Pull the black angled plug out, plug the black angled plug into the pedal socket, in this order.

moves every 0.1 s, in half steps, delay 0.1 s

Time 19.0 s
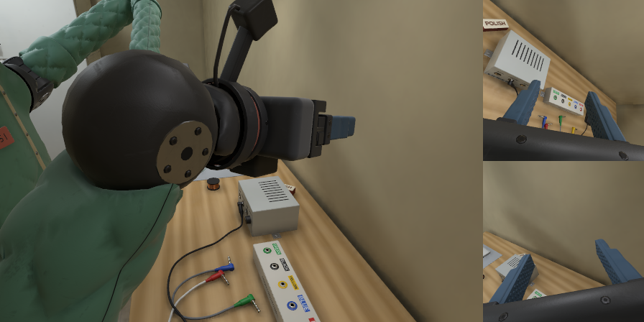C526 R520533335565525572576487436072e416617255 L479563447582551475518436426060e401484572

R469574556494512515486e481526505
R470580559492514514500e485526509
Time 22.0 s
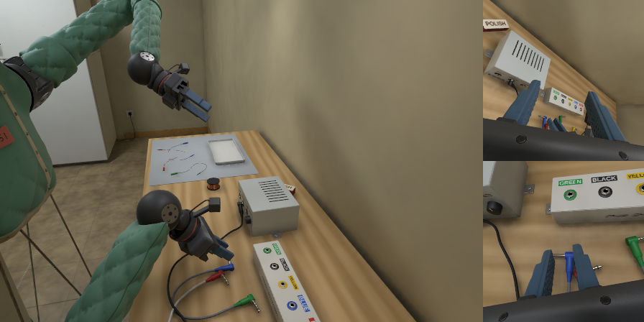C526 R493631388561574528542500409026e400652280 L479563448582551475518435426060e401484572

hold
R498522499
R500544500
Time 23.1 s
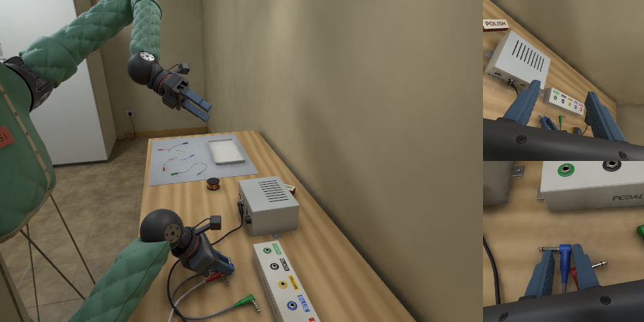C526 R493643388561574528542500409026e393654279 L479563448582551475518435426060e401484572

hold
hold
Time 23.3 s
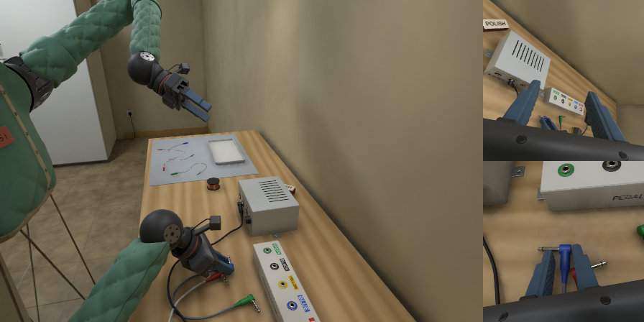C526 R493643388561574529542500409012e393654279 L479563448582551475518435426060e401484572

hold
hold
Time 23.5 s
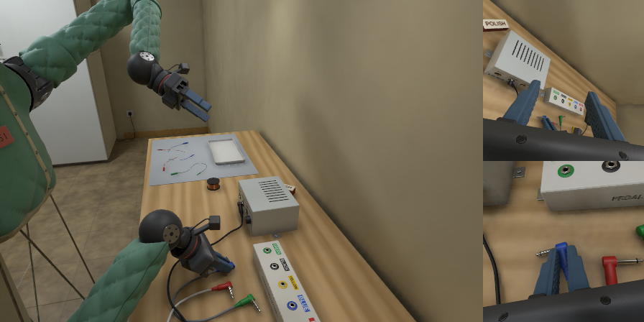C526 R493643388561574529542500409012e393654279 L479563448582551475518435426060e401484572

hold
hold
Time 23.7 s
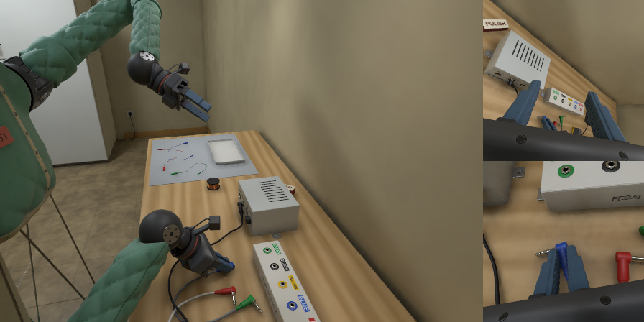C526 R493643388561574529542500409012e393654279 L479563448582551475518435426060e401484572

R494498504499498502500
R490494509499496502500
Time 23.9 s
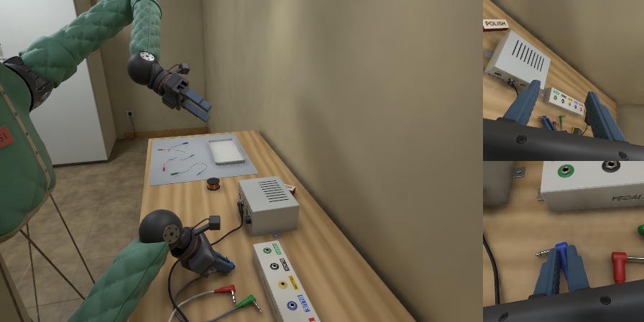C526 R493643388561574529543500409012e393654279 L479563448582551475518435426060e401484572

R483492514500494500500
R477492518500492500500
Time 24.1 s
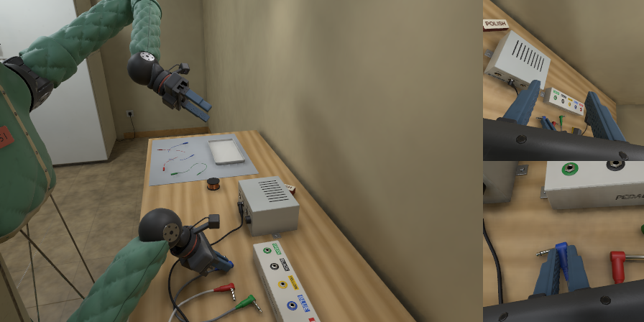C526 R492642389560574530544500410012e393654279 L479563448582551475518436426060e401484572

R473494521500490500500
R473496521500490500500
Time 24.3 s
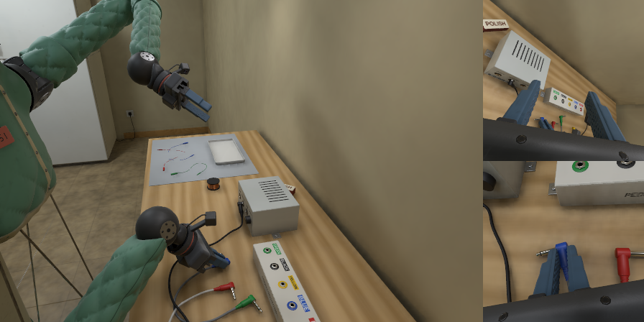C526 R489642392559574532547500412012e393654279 L479563448582551475518435426060e401484572

R475500518500492500500
R478502515500492500500
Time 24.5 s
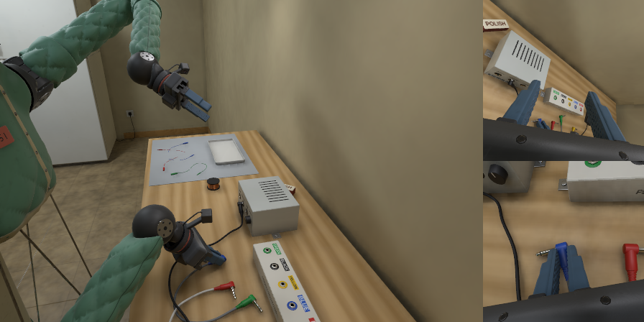C526 R486642394558574534550500413012e393655279 L479563448582551475518435426060e401484572

R484502511500494500500
R491502507500496500514
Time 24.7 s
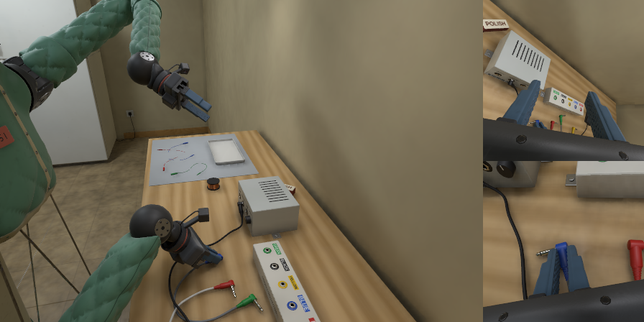C526 R485643395557574535552500415012e393655279 L479563448582551475518435426060e401484572

R494500504
hold
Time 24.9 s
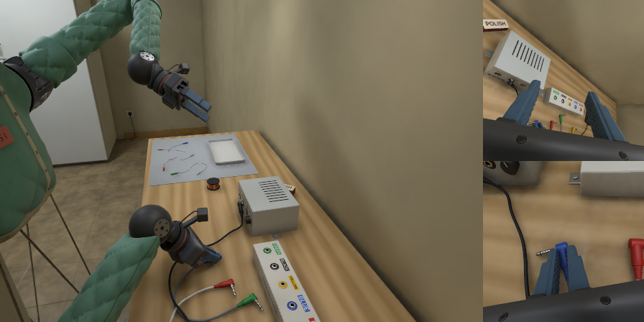C526 R484643395557574535553500415026e392655279 L479563448582551475518435426060e401484572

R498498499
R498496499
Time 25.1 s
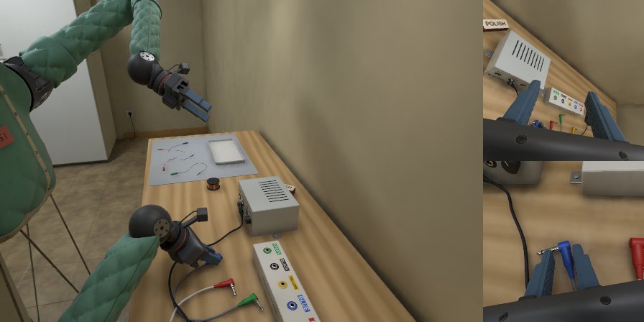C526 R484643395557574535553500415026e392655279 L479563448582551475518435426060e401484572

R498486499
R498472499
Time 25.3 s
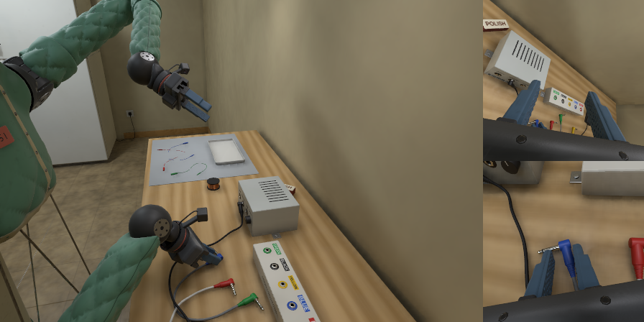C526 R484642395557574535553500415026e393655279 L479563448582551475518435426060e401484572

R498450499
R498430499
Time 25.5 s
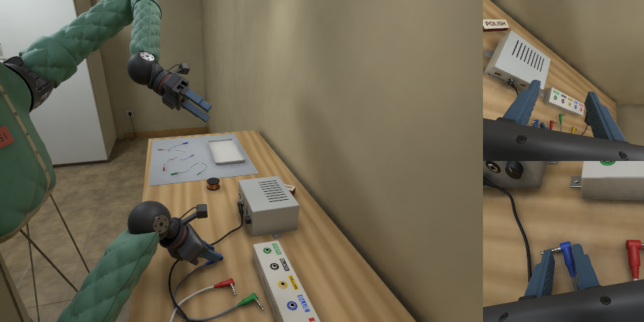C526 R484637395557574535553500415026e396654280 L479563448582551475518435426060e401484572

R498424499
R497430501e547492522
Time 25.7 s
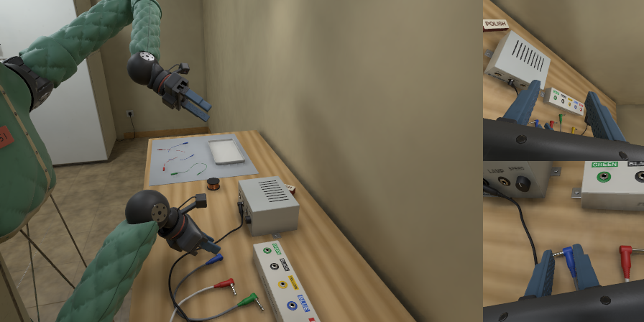C526 R484629395557574535553500415026e401652281 L479563448582551475518435426060e401484572

R499448502
R497466501
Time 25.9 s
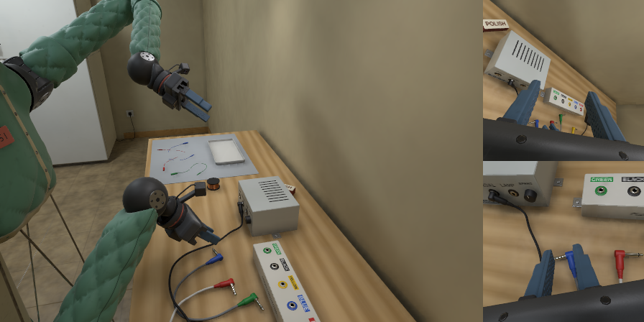C526 R484624396557574535553500415026e404652283 L479563448582551475518435426060e401484572

R498482499
hold
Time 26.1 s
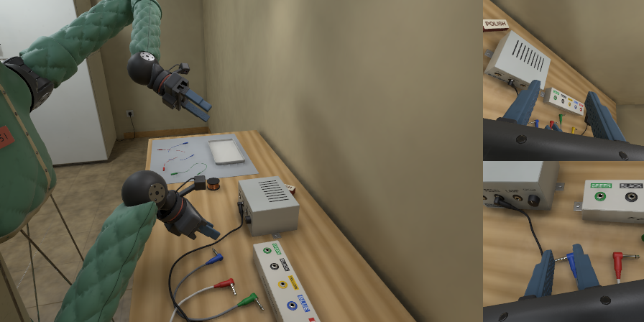C526 R484622395557574535553500415026e406651283 L479563448582551475518435426060e401484572

hold
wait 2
R488480493500500500534
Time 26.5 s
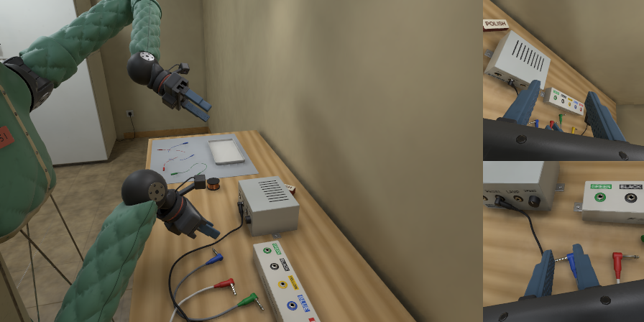C526 R484622396557574535553500415026e406651283 L479563448582551475518435426060e401484572

R478458486500500500540
R467436479500500500540
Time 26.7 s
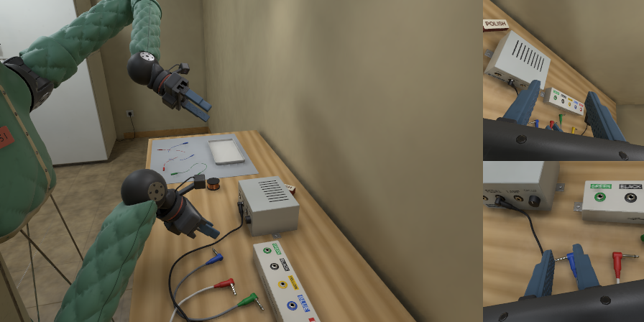C526 R483619395557574535553500415034e407650282 L479563448582551475518435426060e401484572

R464428478501500498540
R472446484500500500540
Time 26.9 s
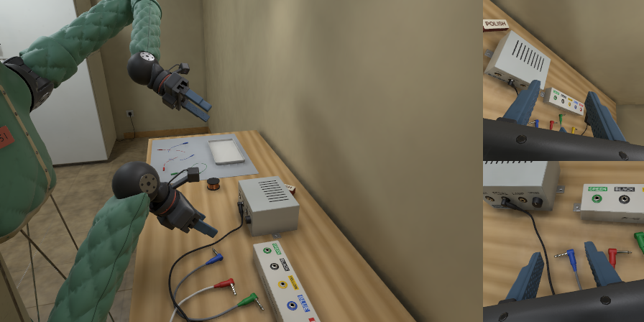C526 R479612392557574536553500415076e410648281 L479563448582551475518435426060e401484572

R490478493500500500526
hold
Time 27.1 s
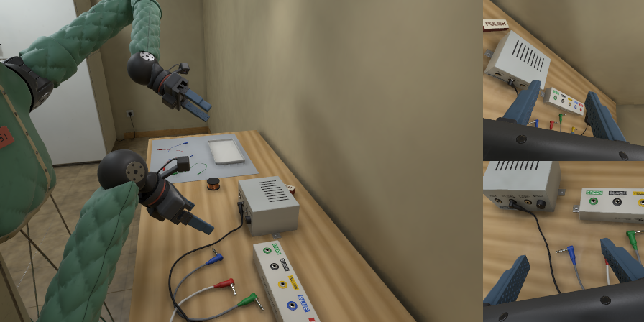C526 R477608391557574535553500415110e411647281 L479563448582551475518435426060e401484572

hold
hold
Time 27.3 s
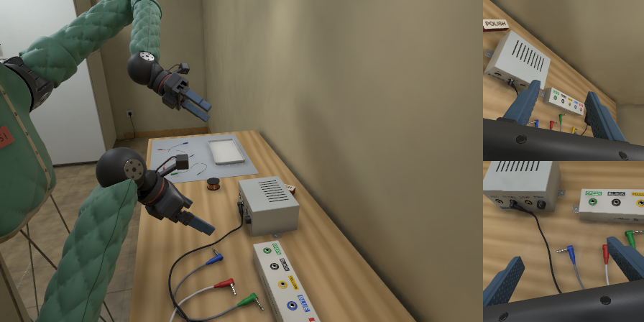C526 R477608391557574536553500415110e411647281 L479563448582551475518435426060e401484572

hold
hold
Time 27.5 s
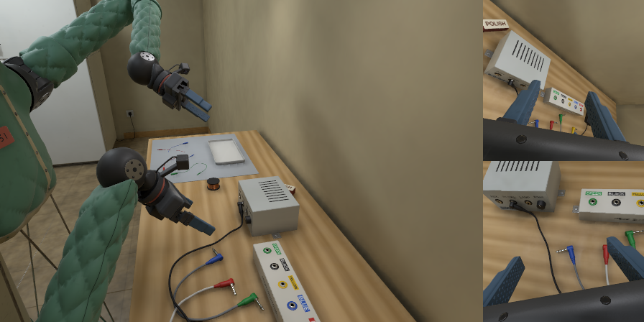C526 R477608391557574536553500415110e411647281 L479563448582551475518435426060e401484572

hold
hold
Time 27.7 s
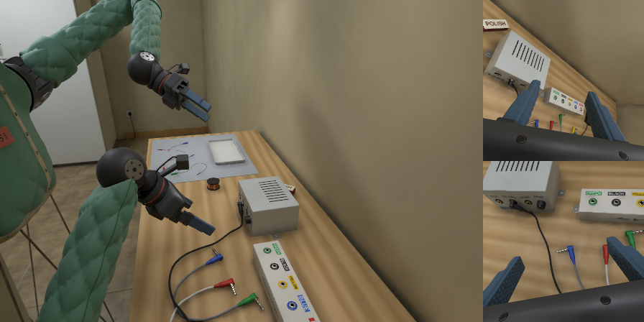C526 R477608391557574536553500415110e411647281 L479563448582551475518435426060e401484572

hold
hold
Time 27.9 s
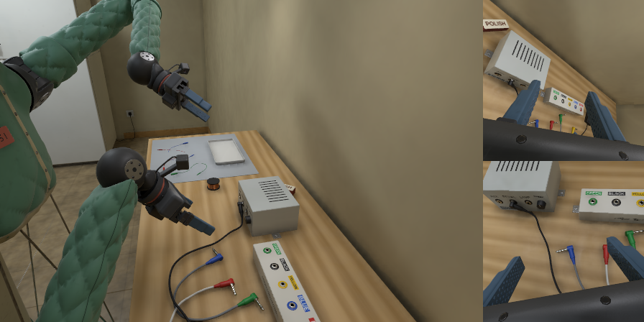C526 R477608391557574536553500415110e411647281 L479563448582551475518435426060e401484572

done
